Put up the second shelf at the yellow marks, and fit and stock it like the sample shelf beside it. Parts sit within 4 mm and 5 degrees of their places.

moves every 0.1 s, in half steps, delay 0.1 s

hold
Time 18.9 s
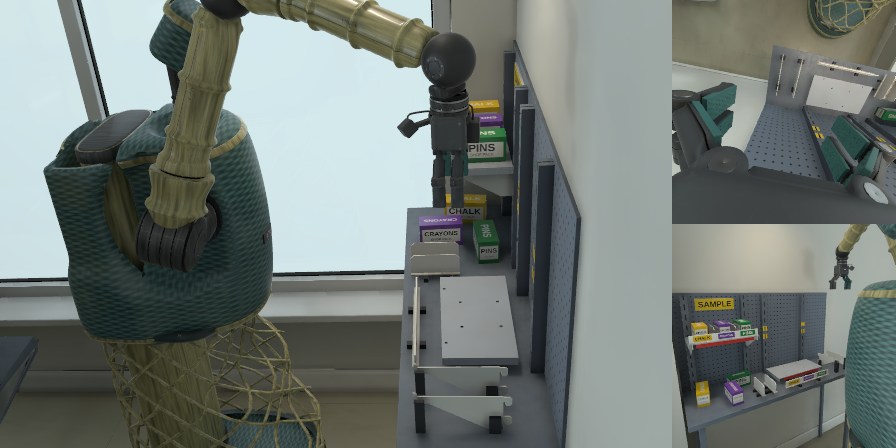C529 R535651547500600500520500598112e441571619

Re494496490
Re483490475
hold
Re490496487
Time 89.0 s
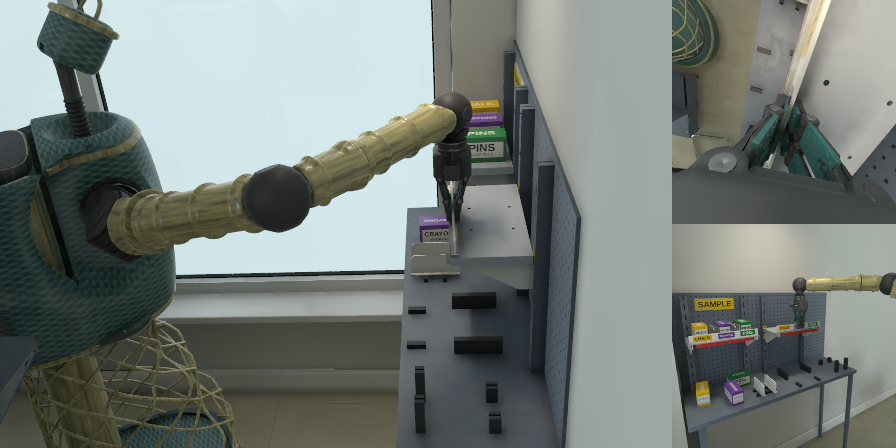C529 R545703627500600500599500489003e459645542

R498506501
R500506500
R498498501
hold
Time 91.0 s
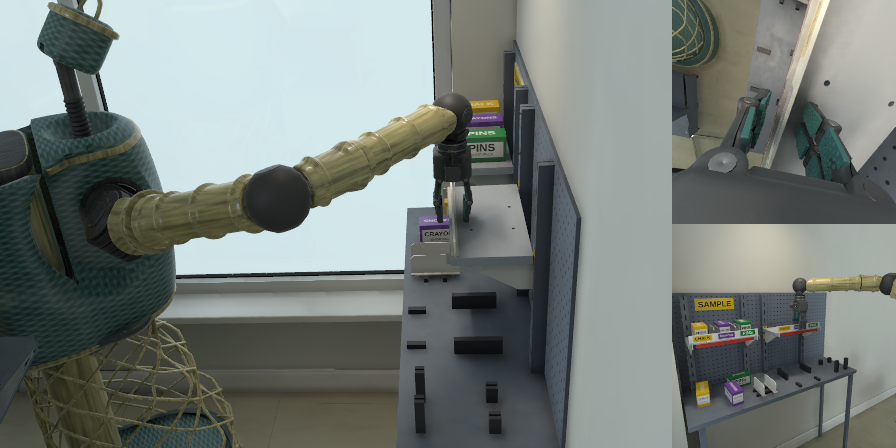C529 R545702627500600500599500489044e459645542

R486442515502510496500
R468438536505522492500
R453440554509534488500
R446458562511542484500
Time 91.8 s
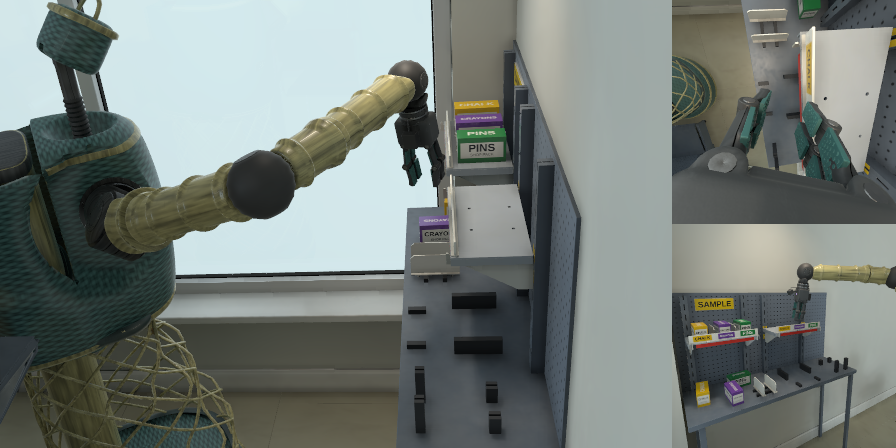C529 R531690645518598507584488447044e454637541

R491594559512540486500
R493596558512540486500e526508529
R494598560512540486500e531508537
R494596560512540486500e535504547
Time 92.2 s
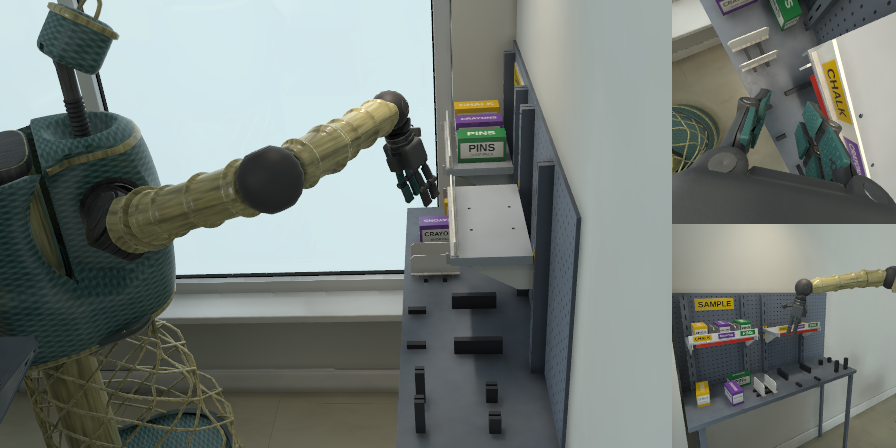C529 R530710658531595508562486423044e460638548

R493596558512540486500e539502558
R493598558511540484500e544504567
R493598558511540484500
R493598558512540486500
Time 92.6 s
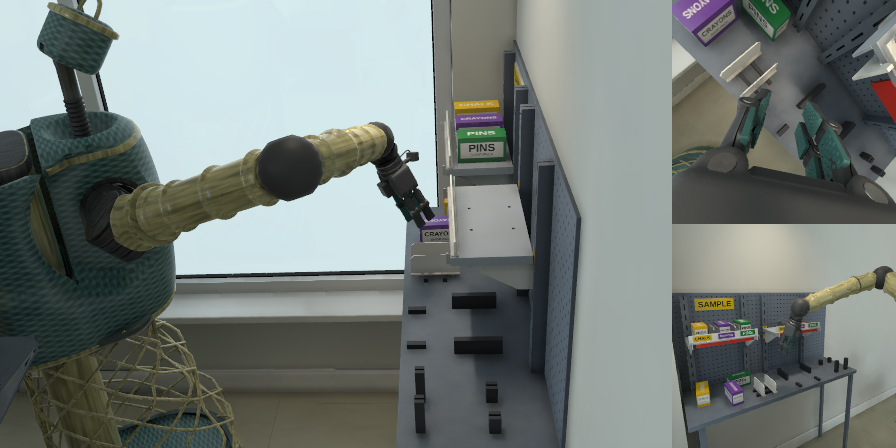C529 R528731670543590505535488407044e469638562

R494596557512542486500
R497592553511544484500
R500582547511542484500
R500560535509532488500
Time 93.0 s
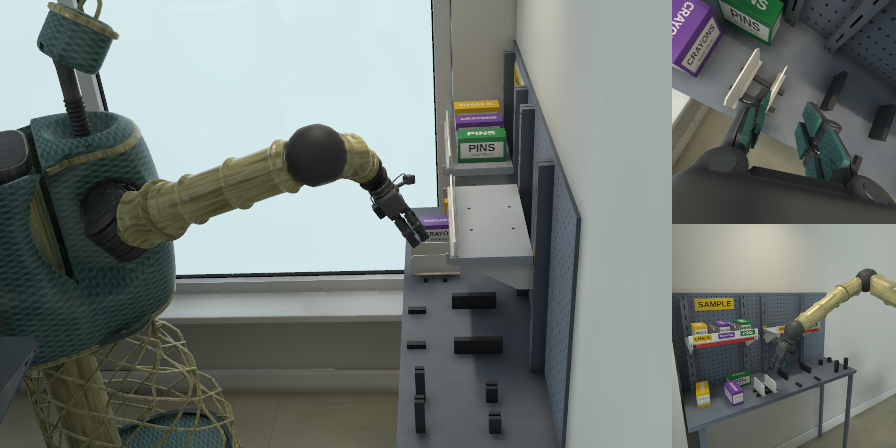C529 R527750682553585497503495400044e480644582

R501538521507522491500
R501516509504512495500
hold
R500500500
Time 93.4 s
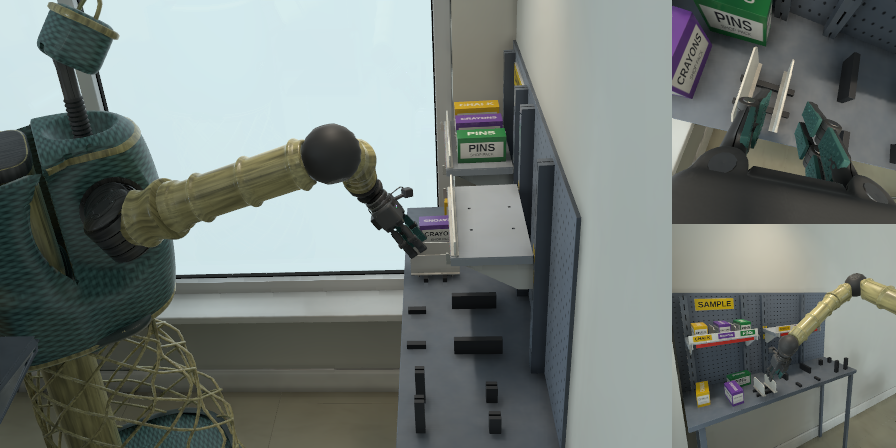C529 R528757686557582493488499401044e482647588

hold
hold
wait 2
R503504501500500500486
R509512499
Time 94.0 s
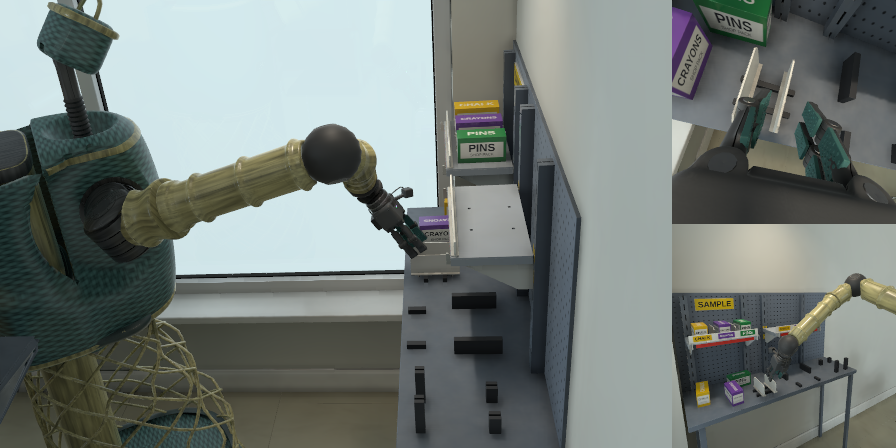C529 R528758686557582493489499401041e483647588

R516524500
R522534498
R527538498
R527538498
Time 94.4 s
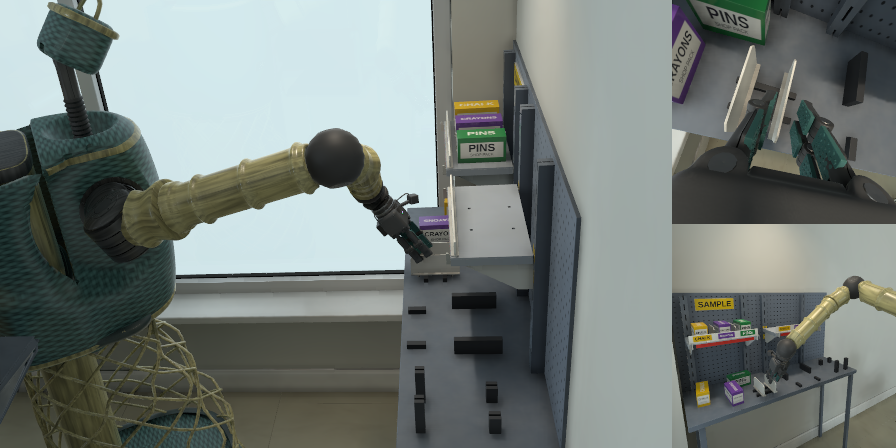C529 R533765686557582493489499401030e484651590

R526538496
R524534497501498497500
R518526499
R512516500
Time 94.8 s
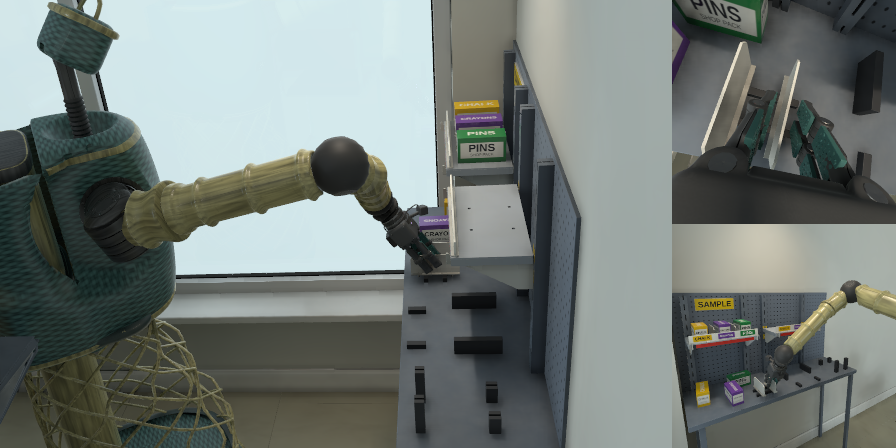C529 R538772685558581493489499401030e486656592

R505506501500500500500
hold
R498500501
hold
R500500500500500500470
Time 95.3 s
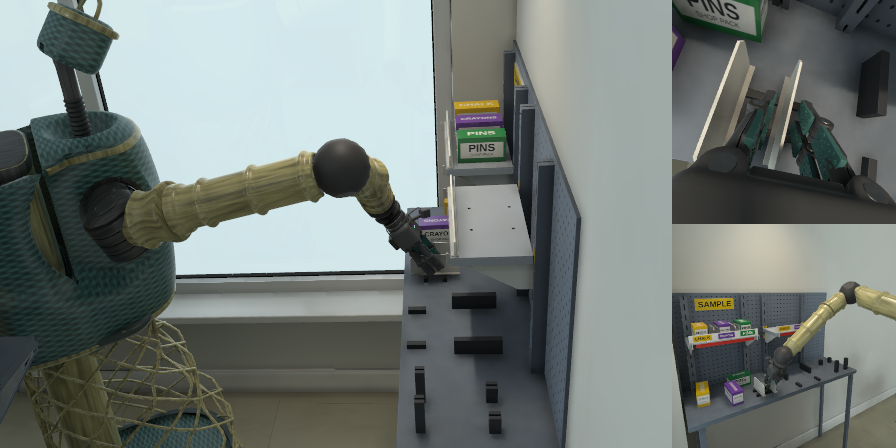C529 R538773685558581493489499401030e486657592

hold
hold
hold
hold
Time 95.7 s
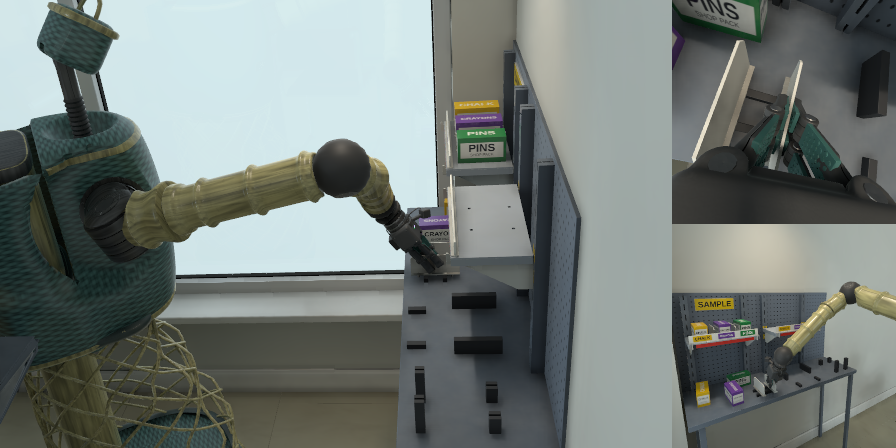C529 R539773685558582493489499401002e486657592

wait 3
R498490501
R495476499
R486452492
R478430483e480466458
R469414472
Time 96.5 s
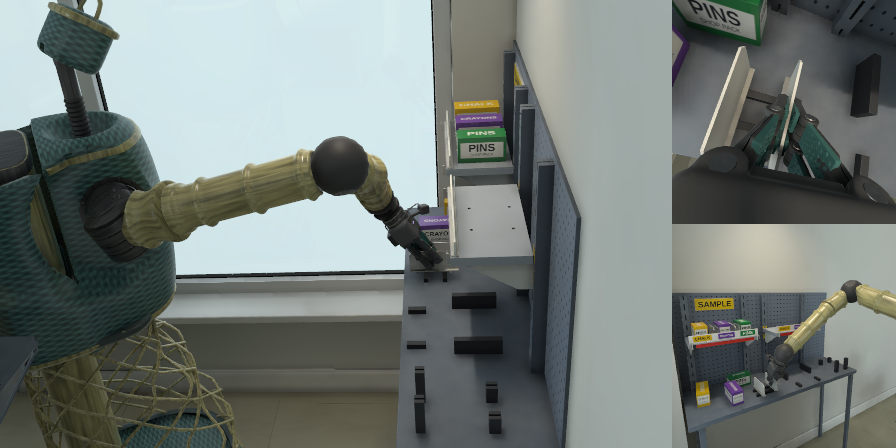C529 R537766684558581494489500401002e484652587

R464408463
R468402454
R472400449
R477400446
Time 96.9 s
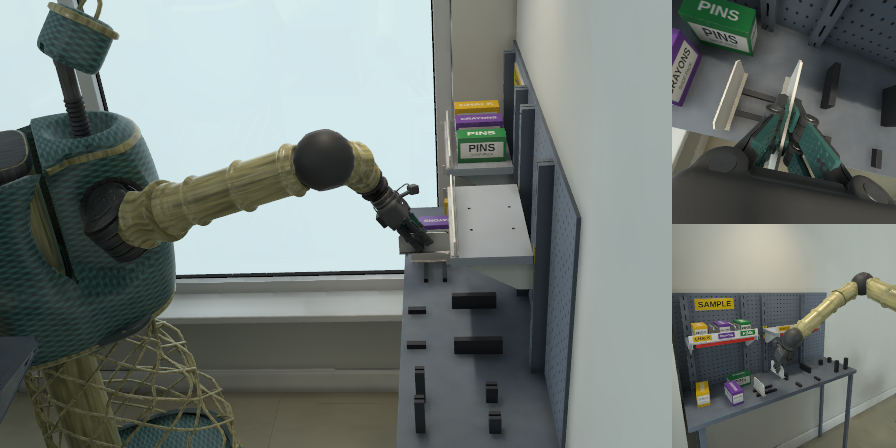C529 R530746675558581494489500401002e475642572

R480402447
R480402447
R477400446
R477400446
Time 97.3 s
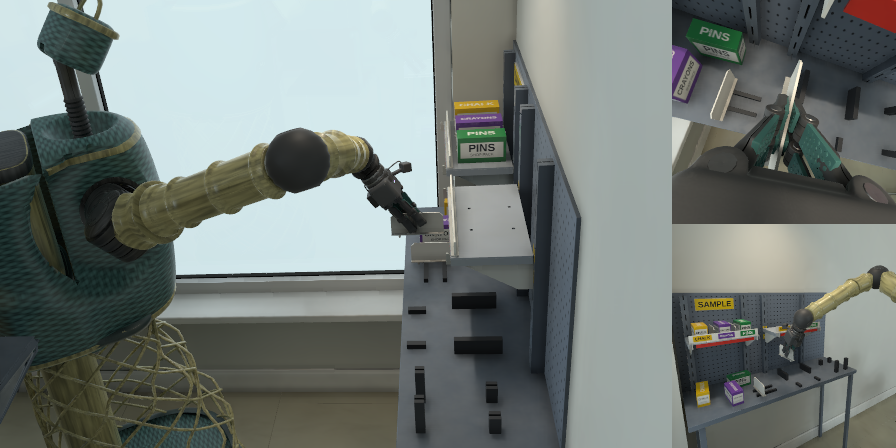C529 R525725663558581494490500401002e464635555

R480400447e447490431
R480402447e448496433
R482402446e450498439
R497408444
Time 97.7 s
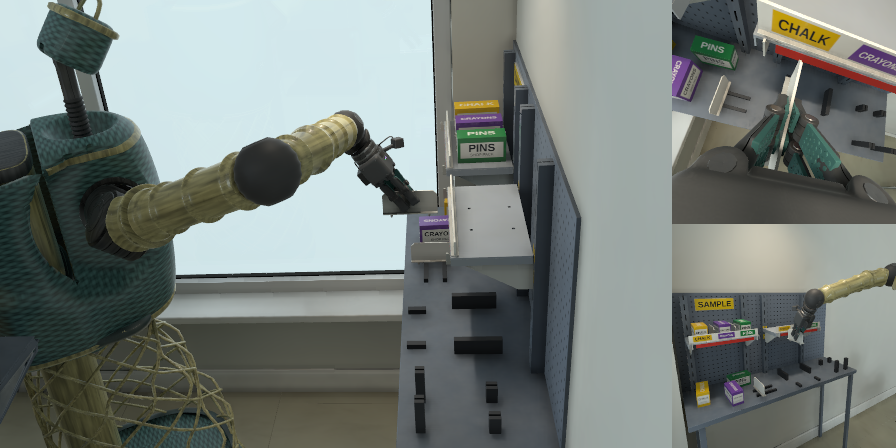C529 R521704652558581494490500401002e452634540

R517416443
R545430443
R567442441
R578448440
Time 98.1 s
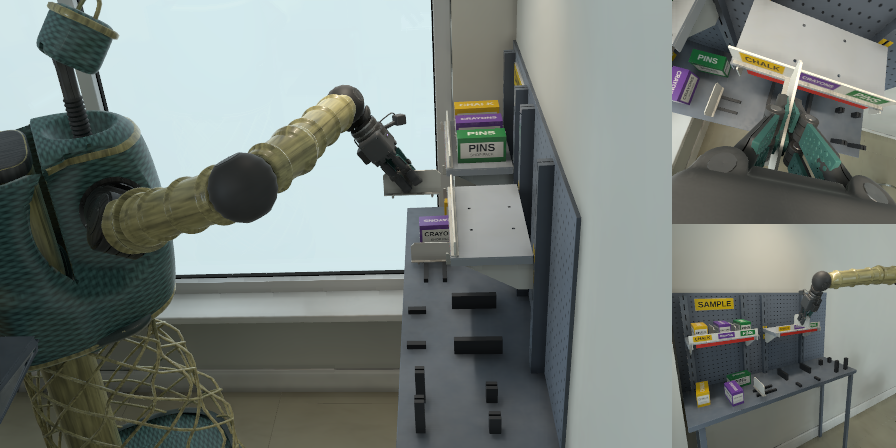C529 R526687639557582494489500401002e446636532

R580452438
R580466438
R578486440
R579512441499502498500
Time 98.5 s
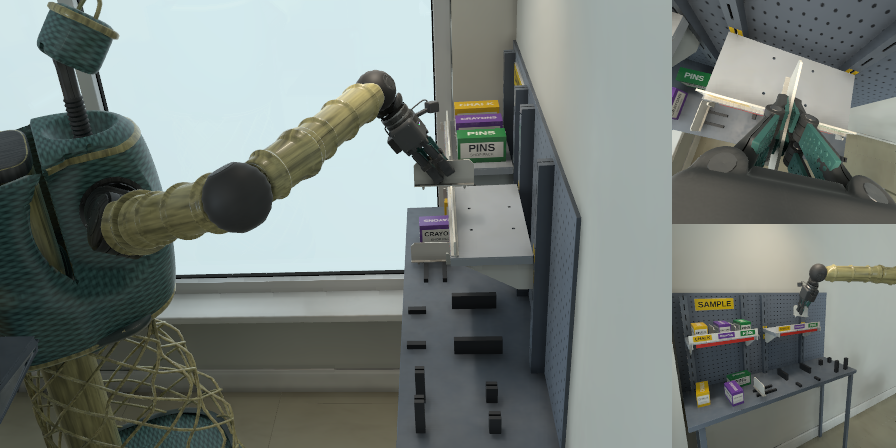C529 R544679626557582493489499401002e445639529

R577530442
R565542449
R553546459
R533550478
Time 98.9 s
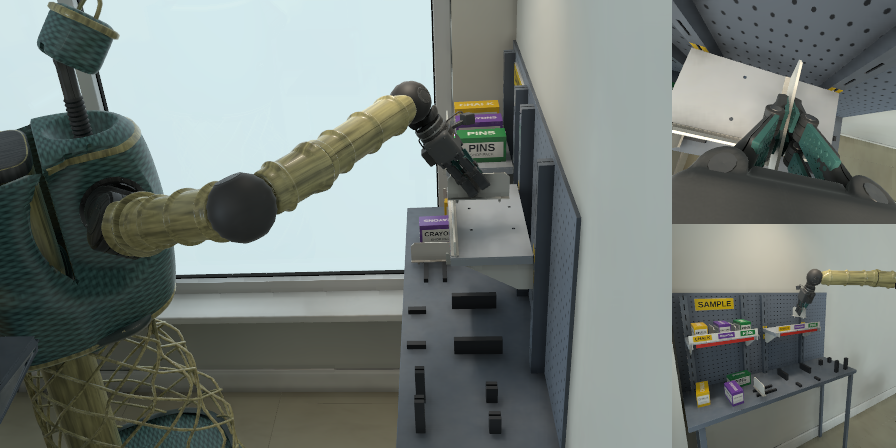C529 R559685614557582493488499401002e446644528

R516550492e510526497
R504538500
R500524500
R498510501
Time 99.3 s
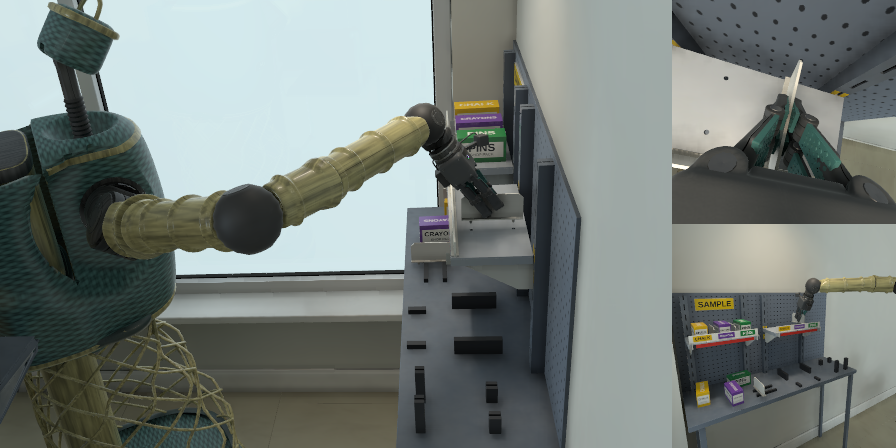C529 R563695612557582493488499401002e448648528

hold
R499498503
hold
hold
hold
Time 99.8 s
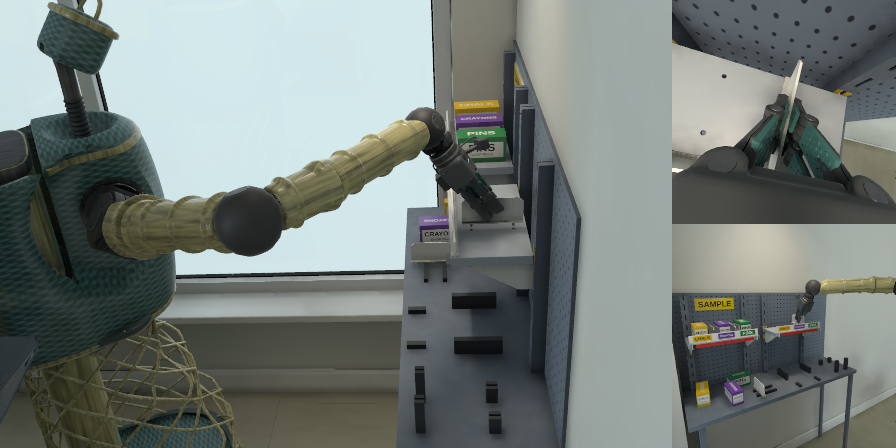C529 R563696612557582493488499401002e448648528

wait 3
R498502501
R499506503
R499508503500498500500
R498510501
R498510501
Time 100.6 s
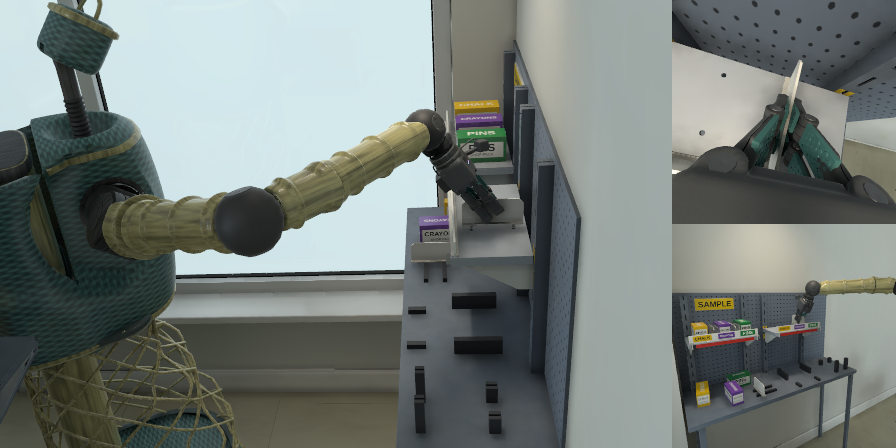C529 R563697612557582493489499401002e448648528

R498510501
R498510501
R498510501
R498508501
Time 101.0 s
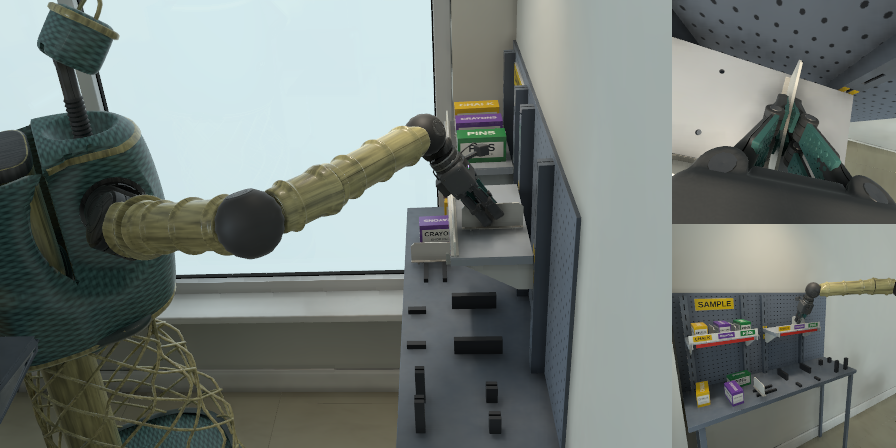C529 R563700612557582493489499401002e448649527

R498506501
R498504501
R498504501498500501500
R500500500500500500500
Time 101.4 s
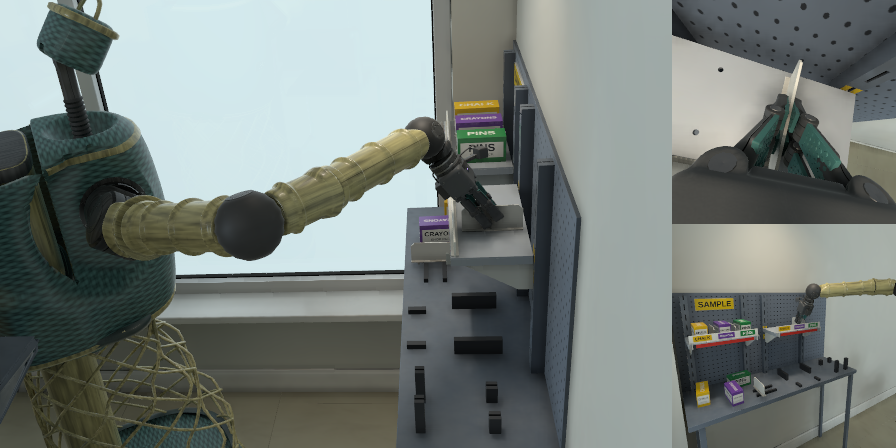C529 R563700612558581493489499401002e448649527

hold
hold
R499500503
hold
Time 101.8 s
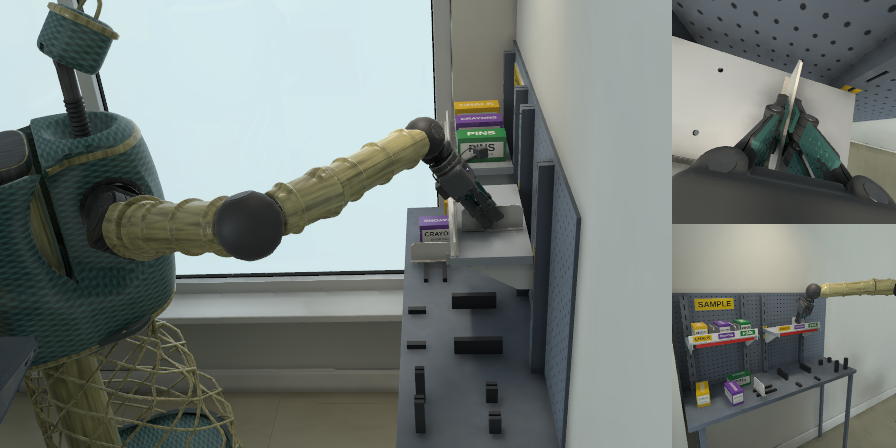C529 R563700612558581493489500401002e448649527

hold
R498500501498500501538
hold
hold
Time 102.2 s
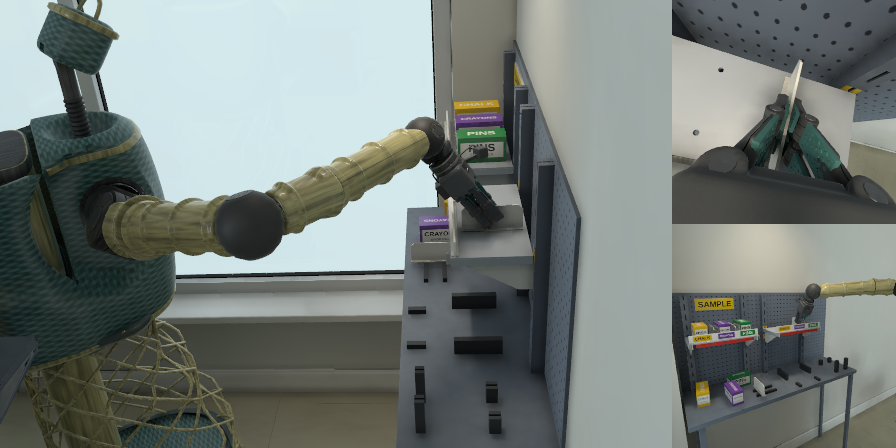C529 R563701612558581493489499401007e448649527

hold
hold
hold
hold
R497490502
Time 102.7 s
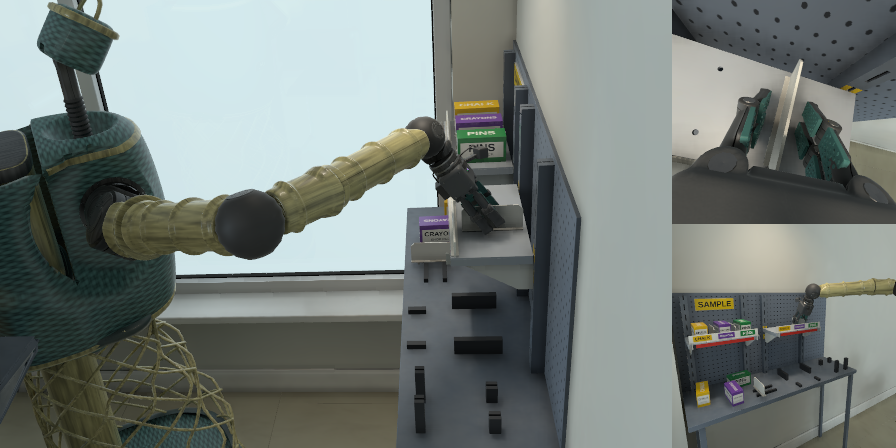C529 R563701612558581493489499401044e448649527

R492478502
R483458503
R474438504
R463434513
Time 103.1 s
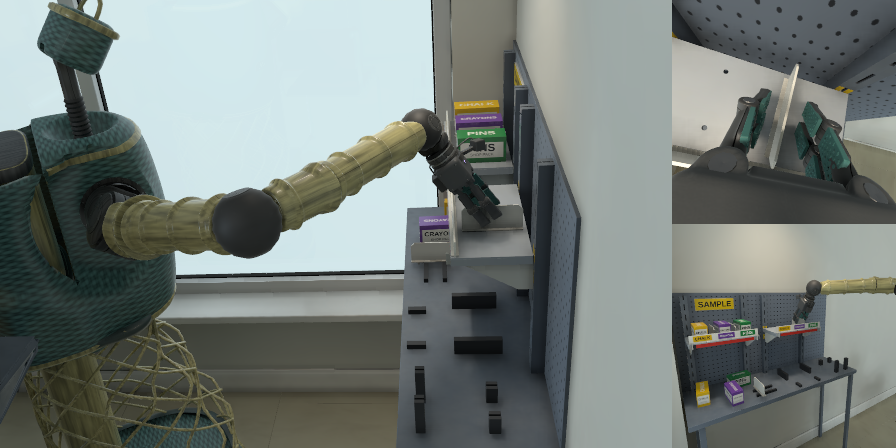C529 R560693612558581493489499401044e446647527

R455444522
R445470540
R433498556
R425516566
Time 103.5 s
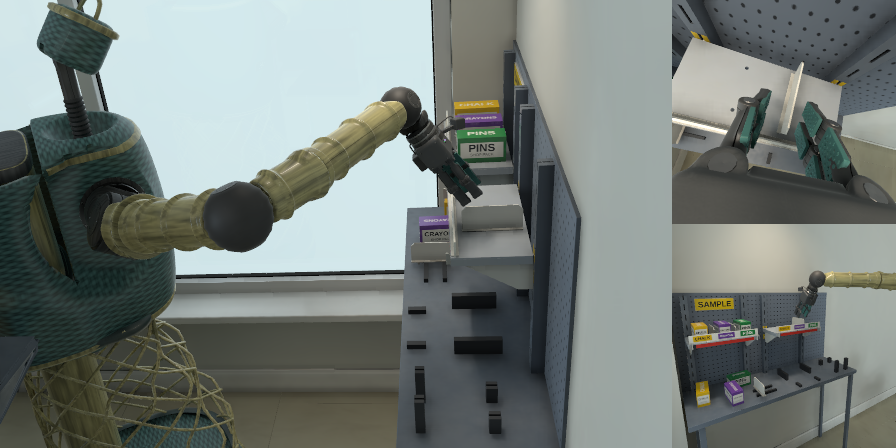C529 R548686620558581493489499401044e444644527

R424522571
R425526573501500502500
R429530573
R445540572
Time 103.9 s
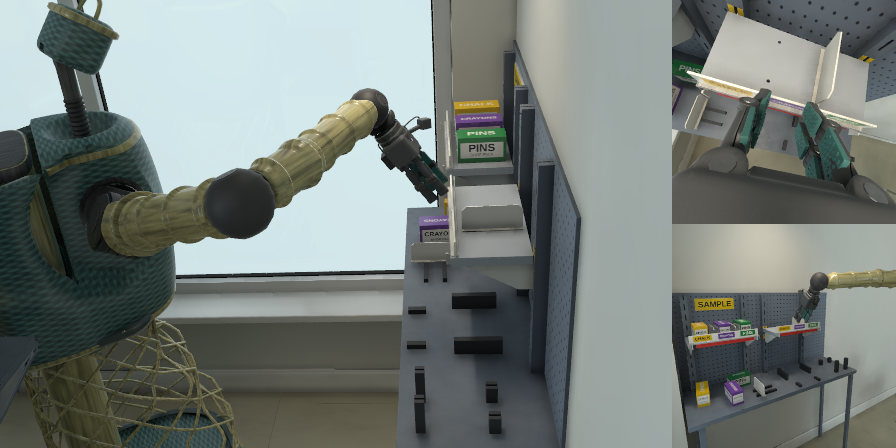C529 R532691635558581493489499401044e446639531

R467552573e536482548
R484566575
R496576575
R500576574
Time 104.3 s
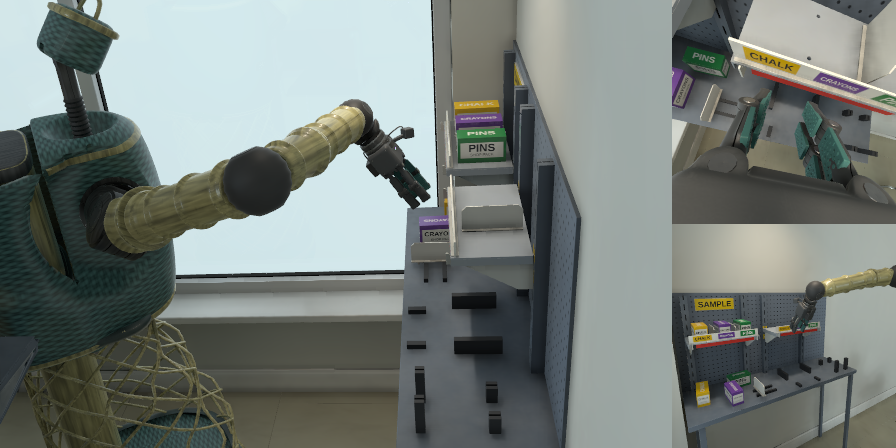C529 R527705651558581492489499401044e455635544

R502576573
R503576575
R503576575
R500576574
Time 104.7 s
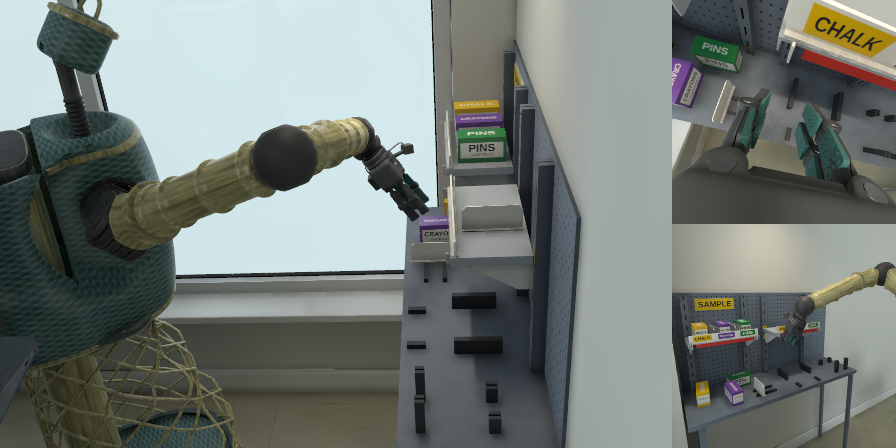C529 R528721667557582492489499401044e466634561

R500576574
R502576573
R503576575
R503576575
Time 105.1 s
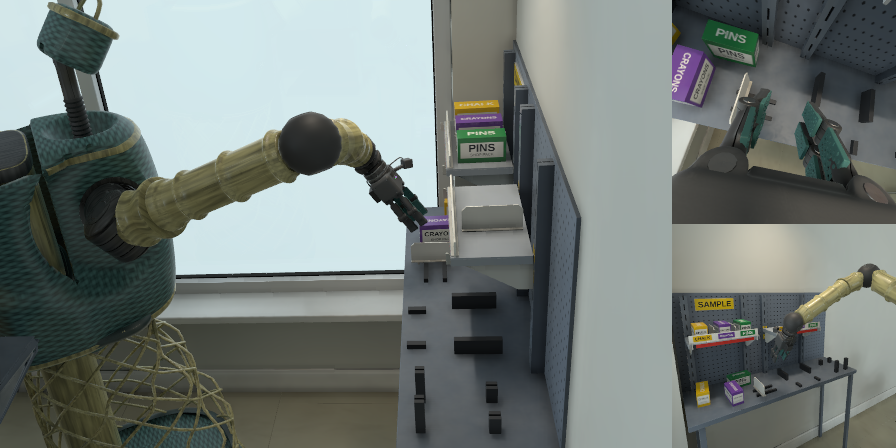C529 R528738683557582492489499401044e476637581

R502572573500500500500
R503568571e535540582
R506562569
R505550555
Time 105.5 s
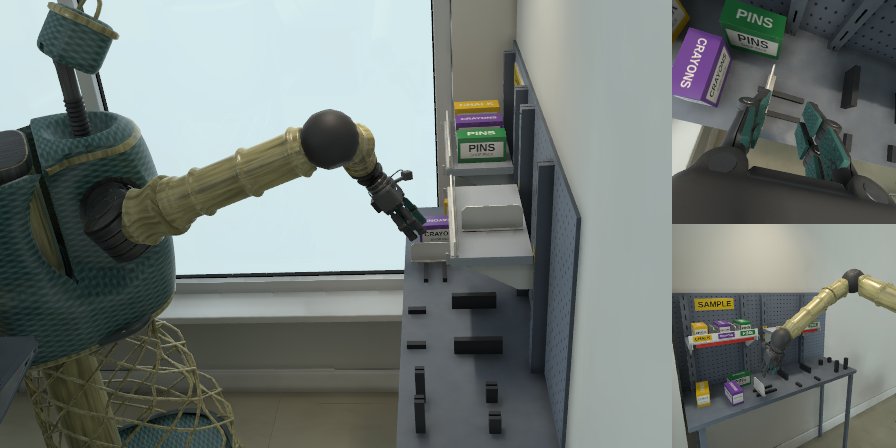C529 R529753698557582492488498401044e484645600

R504532537
R502514520
R500504507
hold
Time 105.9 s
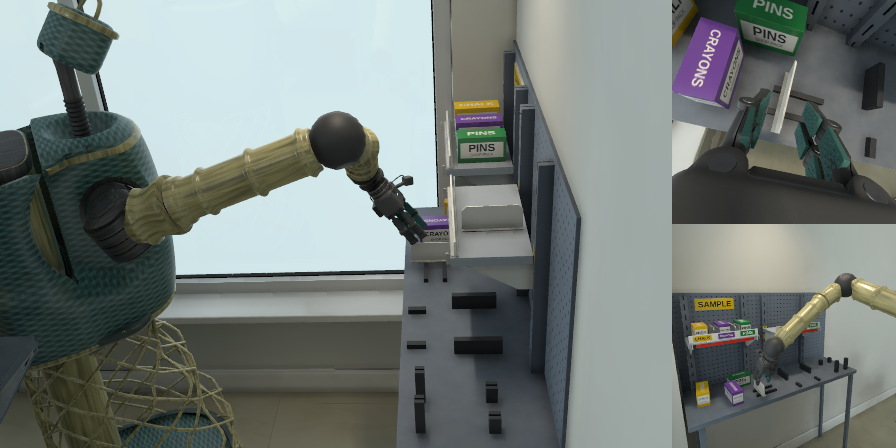C529 R530758703557582492489499401044e485648606

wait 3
R500500500
hold
hold
R500500500500500500486
R503504501
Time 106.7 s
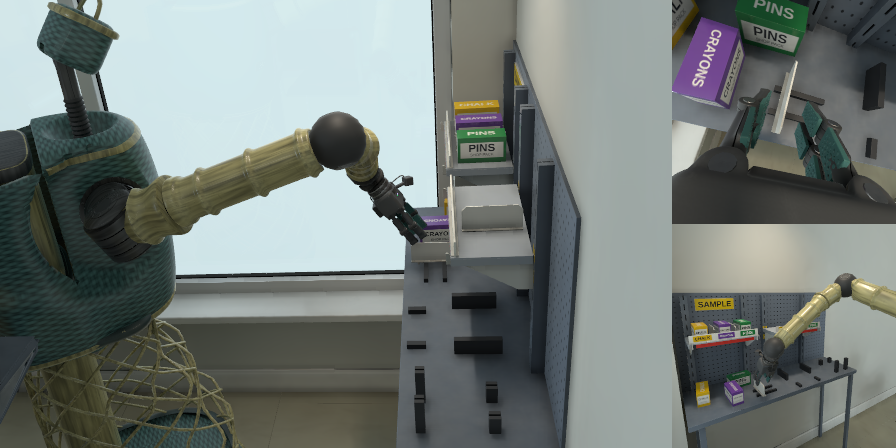C529 R530758703557582493489499401039e486648605

R508512498
R514524496
R522532494
R525538495
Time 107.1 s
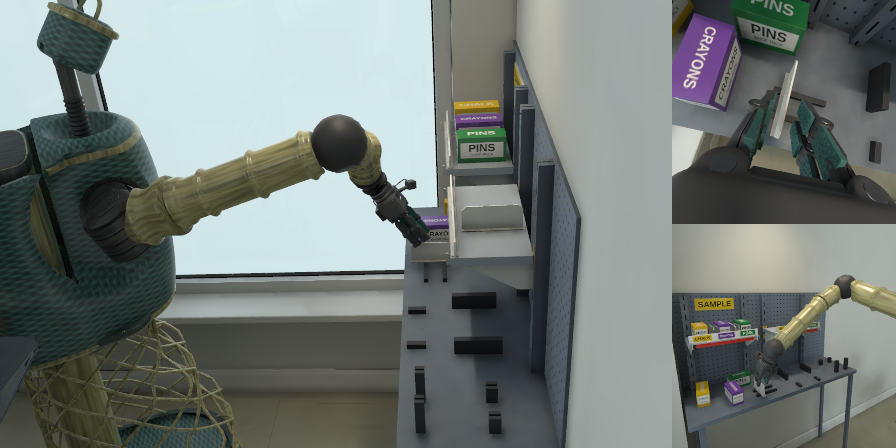C529 R533762703557582492489499401030e487651606

R527540495
R525538495
R522534494
R519526496
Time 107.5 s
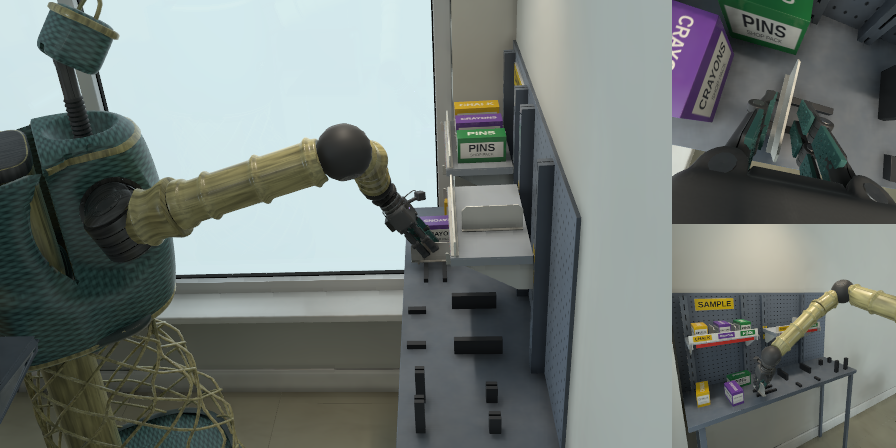C529 R538771701557582492489499401030e488656607

R511516498
R504506500
hold
hold
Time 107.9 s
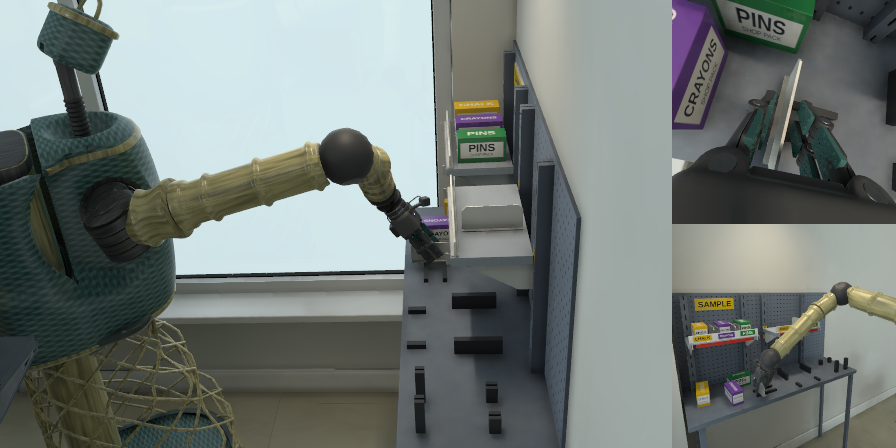C529 R540773701557582493489499401030e489658608

hold
R500500500500498500470
hold
hold
hold
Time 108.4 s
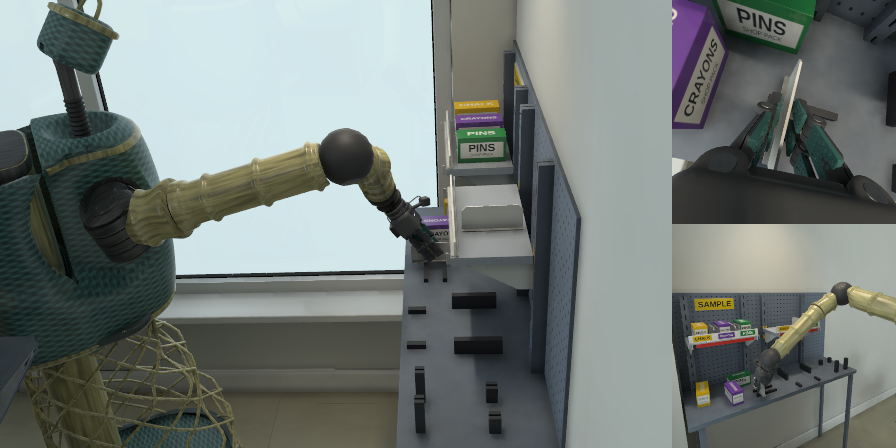C529 R540773701557582493490499401002e489658607

R498500501
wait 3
R500490500
R499476498
R494452494
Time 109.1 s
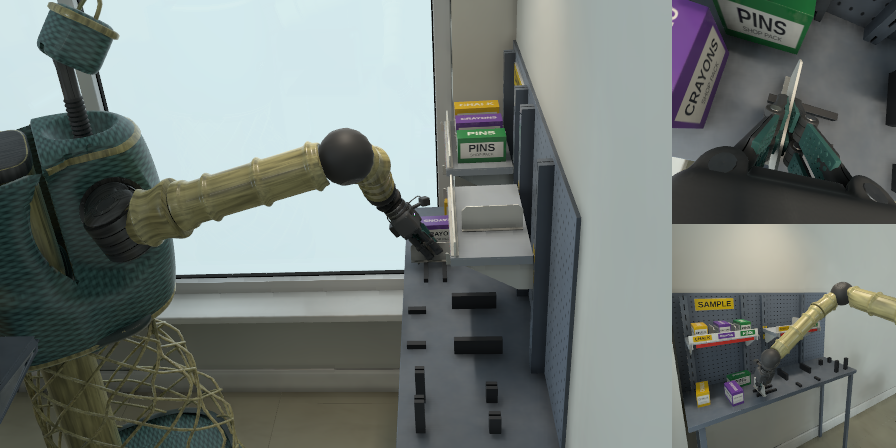C529 R540772701557582493490499401002e488656607

R486428488
R479408480
R475400473
R473398467
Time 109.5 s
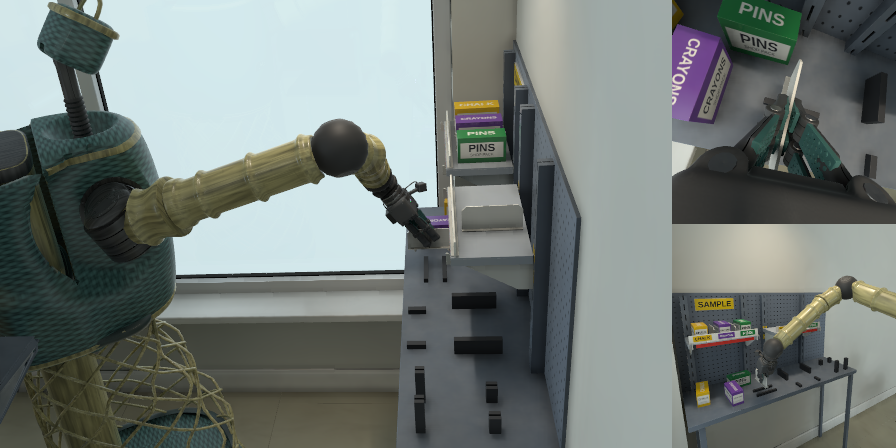C529 R537756698557582494490499401002e484646598

R472400465
R473398463
R474400460
R474400457
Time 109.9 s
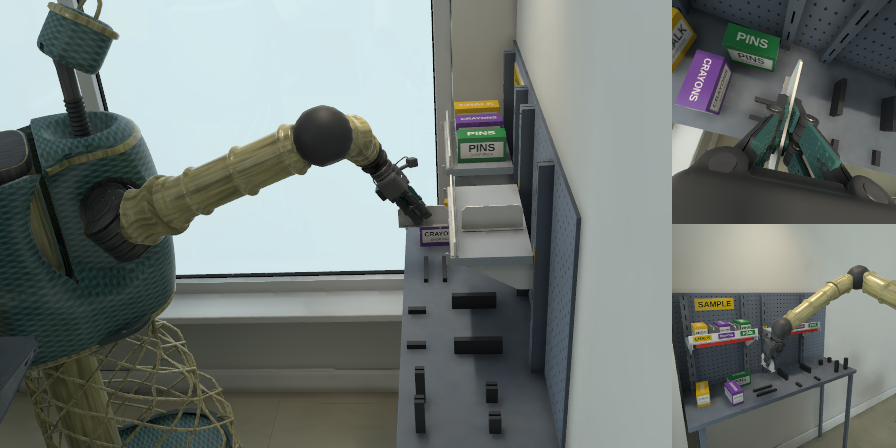C529 R531734690557582494490499401002e476634585

R473400455e459466431
R475400454
R477400453
R478402455
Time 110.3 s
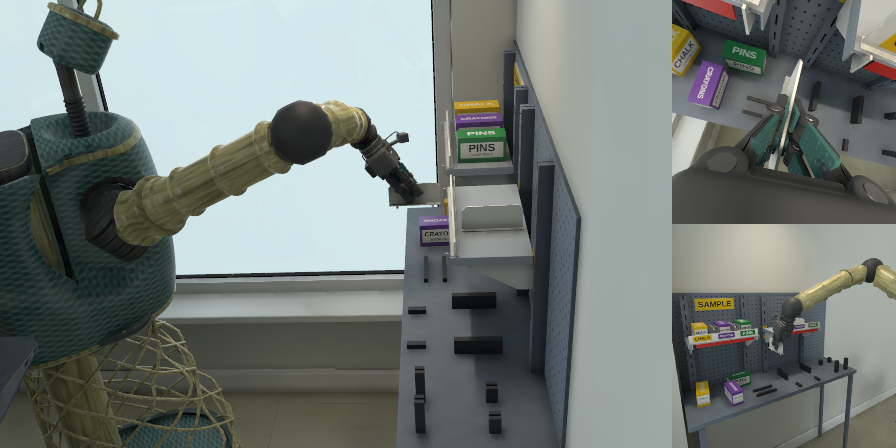C529 R525713680557582494490499401002e467627570

R485404455
R506410452
R532420448
R554430447
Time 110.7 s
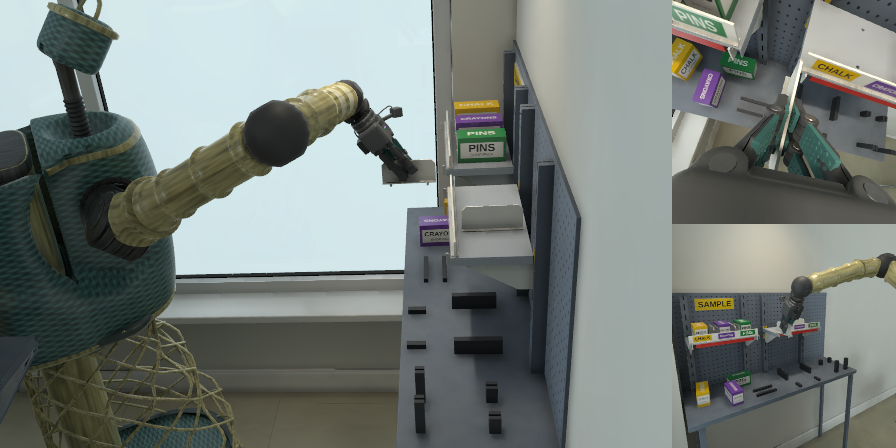C529 R524693670557582493490499401002e458624559

R568434446
R572444445
R571458444e495518473
R573484443
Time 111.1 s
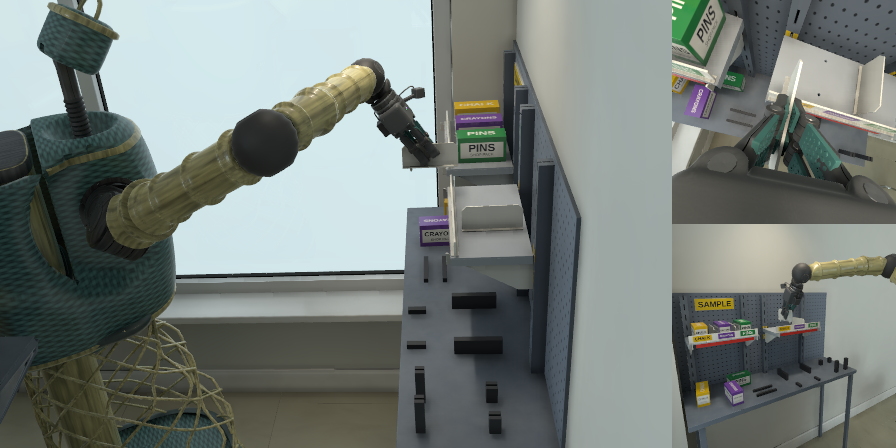C529 R539680658557582493490499401002e456626552

R575508442
R577524438
R574530440
R563536449
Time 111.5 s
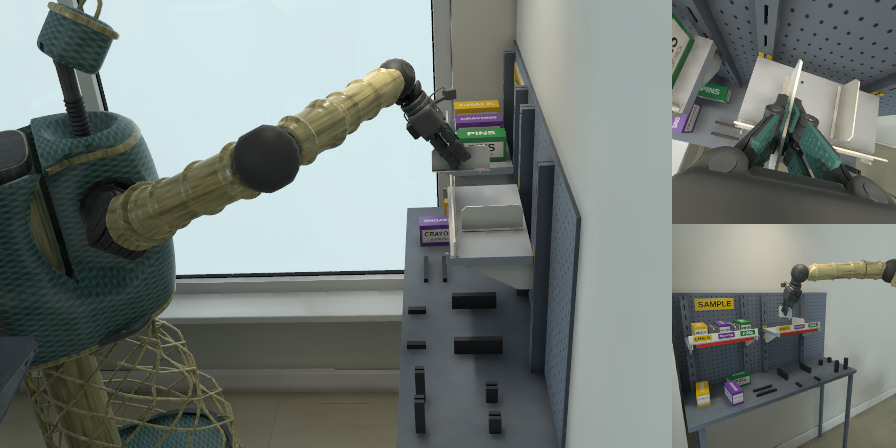C529 R555682645557582493490499401002e457632548

R549540461
R529544478
R514546492
R503536498
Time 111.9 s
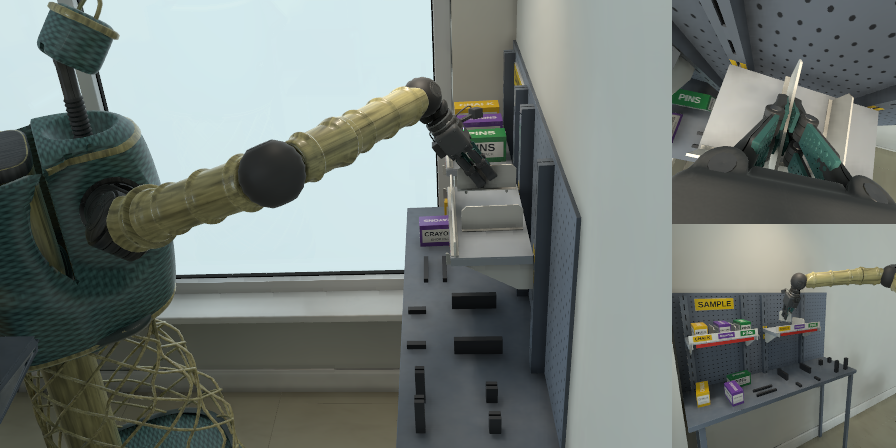C529 R565691637557582493490499401002e458637546

R500524500
R498512501
R499502503
hold
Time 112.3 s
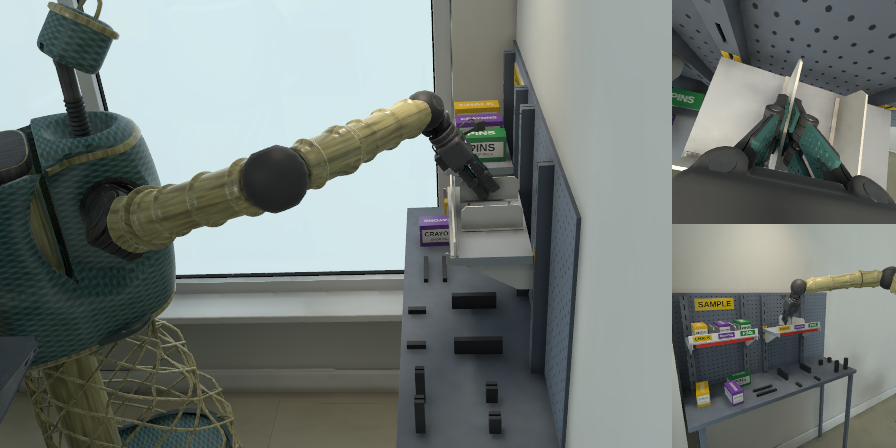C529 R565696637557582493490499401002e459638546

hold
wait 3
R498500501
R498504501
R498508501
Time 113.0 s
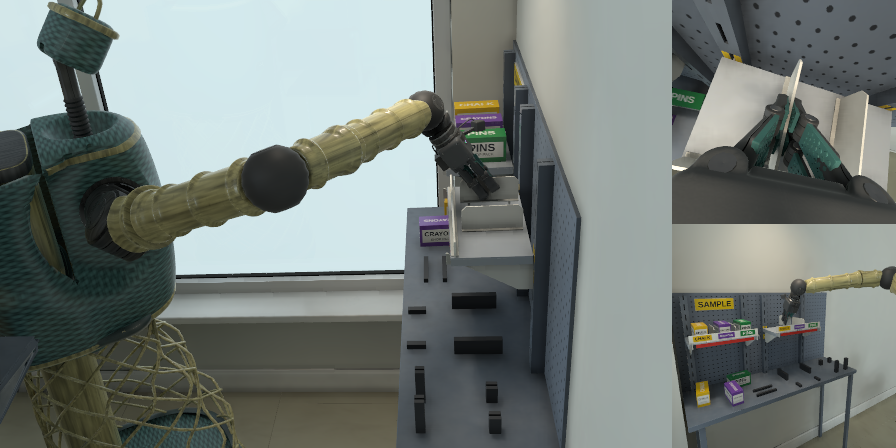C529 R565696637557582493490499401002e459638546

R498510501
R498510501
R498508501
R499508503
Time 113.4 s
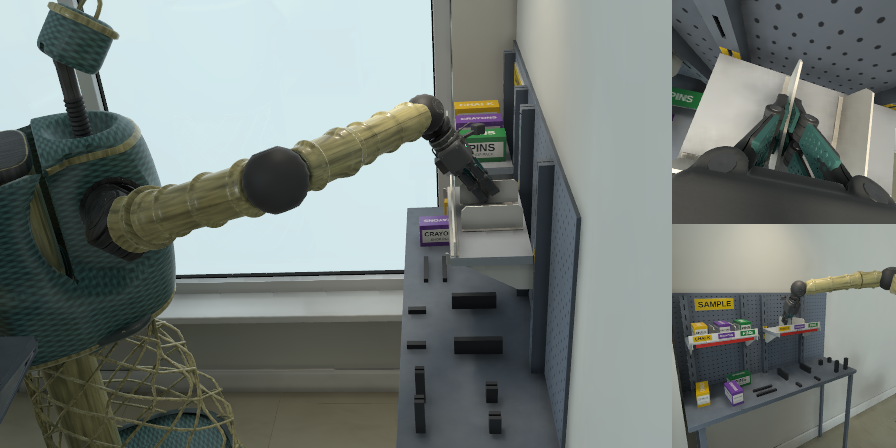C529 R565698637557582493490499401002e459639546

R498510501
R498510501
R498510501
R498506501
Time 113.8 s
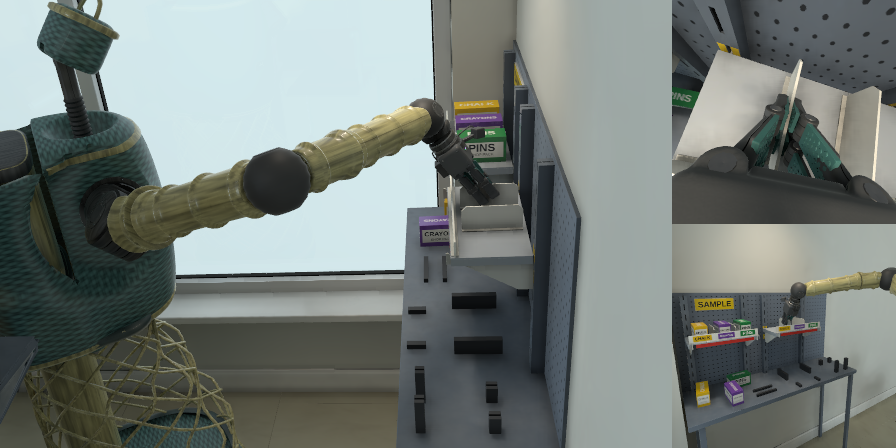C529 R565700637557582493490499401002e460639546

R498498501500500500500
hold
hold
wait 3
R500500500500500500540
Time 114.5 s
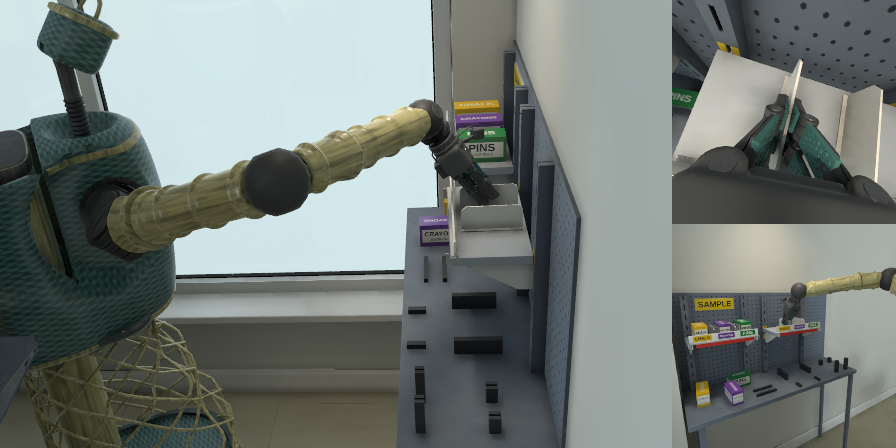C529 R565700637558581493489499401002e460639546

R500500500500500500540
R498498501500500500540
R498498501500500500540
R498498501500500500520
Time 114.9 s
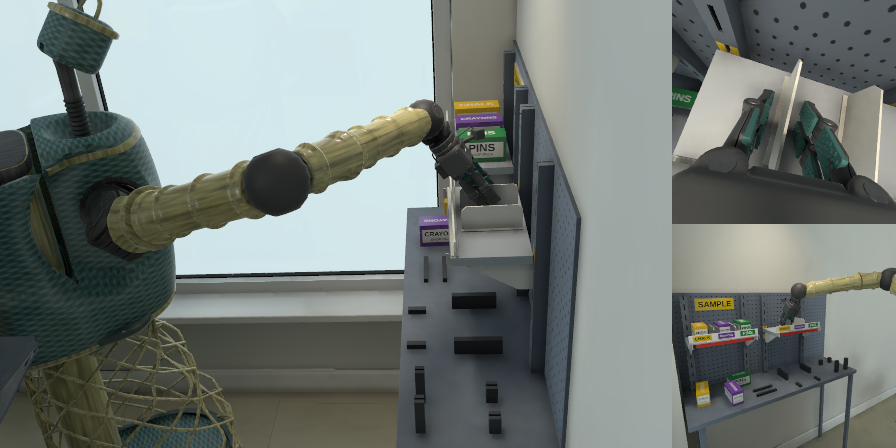C529 R565700637558581493489499401045e459639546

hold
hold
hold
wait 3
R497492502
